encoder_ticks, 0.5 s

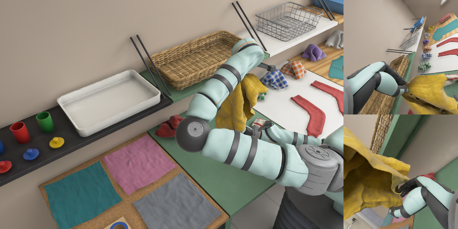R joints 22 4 -31 88 107 -18 10, 481 103 174, 0 99 17, 100 0 0, 36, tips 13 14 105, 18 63 105, 4 62 105. L joints 94 66 -47 119 107 -77 58, 461 63 456, 18 -19 -97, -68 68 -26, 0, tips 12 -29 105, 16 -40 105, 5 -41 106. Torso joints 238. Base. Camera -129 776 1028, 63 -43 -65, -58 -81 -4
2294,2092,1700,3054,3268,1844,2162,36,13,14,105,18,63,105,4,62,105,3119,2802,1510,3399,3260,1171,2705,0,12,-29,105,16,-40,105,5,-41,106,238,0,0,2048

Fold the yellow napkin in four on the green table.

2294,2092,1700,3055,3268,1844,2162,19,13,22,105,18,52,105,4,53,105,3119,2802,1510,3399,3261,1171,2705,0,14,-50,97,16,-28,99,4,-34,102,238,0,0,2048
